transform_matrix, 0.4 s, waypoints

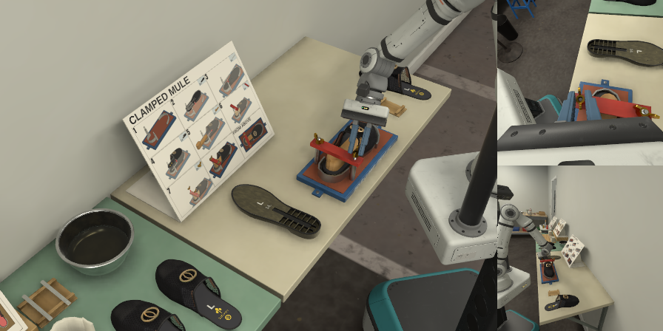R 137 374 123, -56 34 -75, 52 85 -1, 16. Base. Camera -956 851 1156, 72 -13 -68, -18 -98 0
matrix: -0.640 0.520 -0.565 0.137 0.397 0.854 0.336 0.374 0.657 -0.009 -0.753 0.123; gripper: 0.016
base: 0.000 0.000 0.000

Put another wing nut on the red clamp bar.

matrix: -0.641 0.521 -0.564 0.138 0.397 0.854 0.337 0.374 0.657 -0.008 -0.754 0.117; gripper: 0.000
